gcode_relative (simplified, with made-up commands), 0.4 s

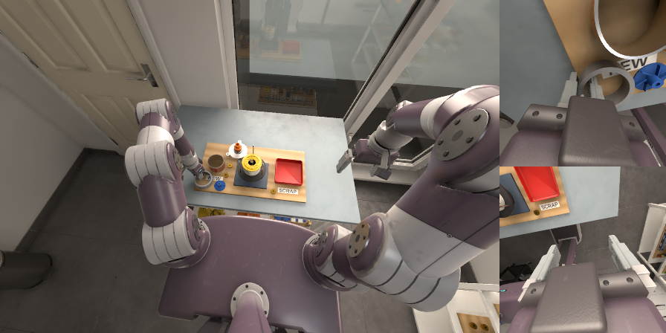R 332 -294 363, 0 0 -100, 0 -100 0, 94. L 407 324 27, 0 0 -100, -50 -87 0, 23. Base. Head 7 60. Camera 9 9 883, 49 6 -87, 12 -99 0

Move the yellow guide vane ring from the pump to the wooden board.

T1 G91 G1 X-0.3 Y0.0 Z0.1
T2 G91 G1 X0.0 Y0.4 Z14.5
